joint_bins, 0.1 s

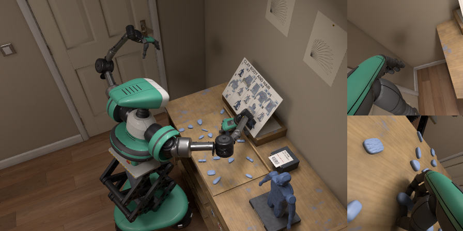R joints 116 53 -113 78 -43 85 47, 535 -250 6, 16 21 -96, -80 60 0, 10, tips 17 29 106, 18 64 107, 7 44 69, -10 40 62, -21 40 56. L joints 156 68 -81 103 99 -109 37, 431 305 419, 0 0 -100, -100 0 0, 96, tips 15 12 123, 21 -106 124, 4 -106 125, -13 -107 122, -28 -104 102. Torso joints 121. Base. Camera -476 -1078 1633, 40 54 -74, 74 -66 -9

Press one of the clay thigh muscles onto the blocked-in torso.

129 128 128 128 128 129 128 0 128 128 128 128 127 128 128 128 127 128 128 127 128 128 128 128 128 128 128 128 128 128 255 128 128 128 128 128 128 128 128 128 128 128 128 128 128 128 128 128 128 128
